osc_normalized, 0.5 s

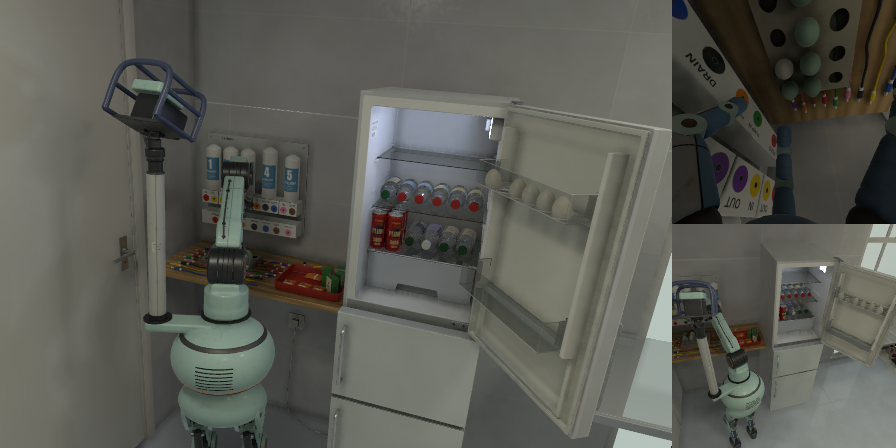R 693 102 216, 27 21 -94, -42 90 8, 101, tips 0 -54 146, 97 56 127, -7 4 147. Base. Camera -1518 -274 925, 95 -5 -31, -2 -100 7

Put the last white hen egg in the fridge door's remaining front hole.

[0.021, 0.136, -0.468, -0.098, 0.054, 0.035, -0.42, 0.000, 0.000, 0.000, 0.000, 0.000, 0.000, 0.000, 0.000, 0.000, 0.000, 0.000, 0.000]
